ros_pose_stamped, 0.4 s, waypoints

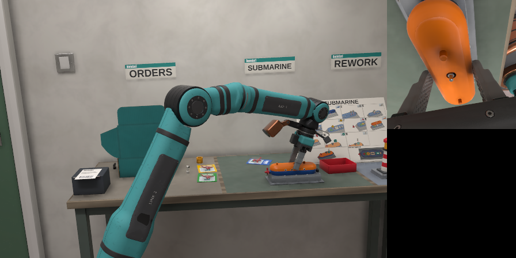R 267 -748 866, 9 33 -94, -96 27 0, 57. Base. Camera -933 0 1310, 94 -27 -20, -29 -96 -5
pose: {position: {x: 0.2667, y: -0.7485, z: 0.8656}, orientation: {x: -0.594, y: 0.785, z: 0.108, w: 0.138}}
gripper: {position: 0.0568}
base: {forward: 0.0000, left: 0.0000, turn_left: 0.000}

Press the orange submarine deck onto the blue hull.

pose: {position: {x: 0.2665, y: -0.7485, z: 0.8651}, orientation: {x: -0.594, y: 0.785, z: 0.108, w: 0.139}}
gripper: {position: 0.0698}
